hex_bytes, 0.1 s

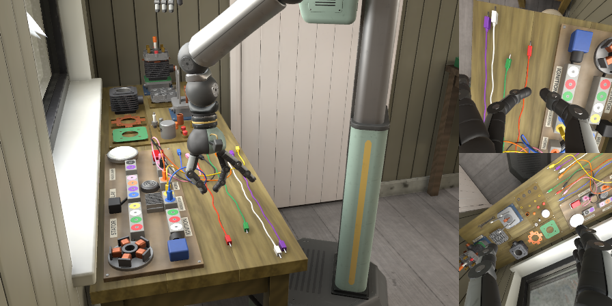R -189 232 1642, 0 100 0, -24 0 -97, 126, tips 0 -75 145, 23 74 147, 0 74 147, -23 74 147. L -53 575 1033, 6 97 -22, -96 -1 -29, 13, tips 0 16 145, 23 -102 129, 0 -15 147, -23 -102 129. Base. Camera 686, 0 43 90, 100 1 0

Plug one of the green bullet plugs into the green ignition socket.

8008008008008008000008008008008008008008008008008008008008227128687EE825815E52800800800800800800800800800800800800800800800
